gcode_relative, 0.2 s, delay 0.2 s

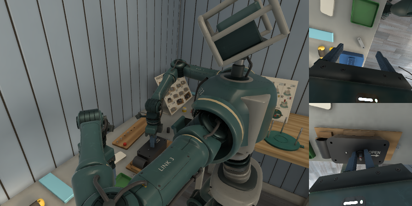R 344 20 926, -1 0 -100, 28 -96 0, 22. L 327 366 1028, 0 0 -100, -100 -1 0, 99. Base. Camera -48 632 1494, 48 -76 -43, -84 -54 1

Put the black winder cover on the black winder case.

T1 G91 G1 X0.0 Y0.0 Z0.0 A0.0 B0.0 C0.0 S33.3
